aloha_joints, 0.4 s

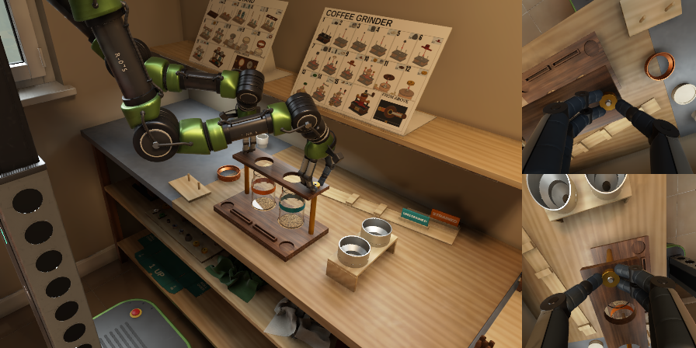R joints 32 7 94 17 -65 153, 510 -459 1021, -1 1 -100, -99 13 1, 16, tips 0 -17 144, 12 16 146, -12 17 146. L joints -49 37 49 -38 -97 -74, 512 -169 1021, 0 0 -100, 52 85 0, 14, tips 0 17 144, 12 -17 146, -12 -11 145. Torso joints 844. Base. Camera -248 -1043 1623, 58 62 -52, 73 -68 0
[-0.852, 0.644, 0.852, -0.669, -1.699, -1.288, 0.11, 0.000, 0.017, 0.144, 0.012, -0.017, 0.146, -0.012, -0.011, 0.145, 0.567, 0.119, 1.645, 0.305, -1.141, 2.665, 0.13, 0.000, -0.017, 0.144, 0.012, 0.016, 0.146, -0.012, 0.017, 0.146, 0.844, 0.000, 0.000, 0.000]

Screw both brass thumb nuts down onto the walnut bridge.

[-0.853, 0.641, 0.861, -0.670, -1.704, -1.291, 0.00, 0.000, -0.002, 0.135, 0.012, 0.006, 0.136, -0.012, 0.000, 0.140, 0.531, 0.101, 1.668, 0.131, -1.080, 2.941, 0.01, 0.000, -0.008, 0.142, 0.012, 0.010, 0.144, -0.012, 0.010, 0.144, 0.844, 0.000, 0.000, 0.000]
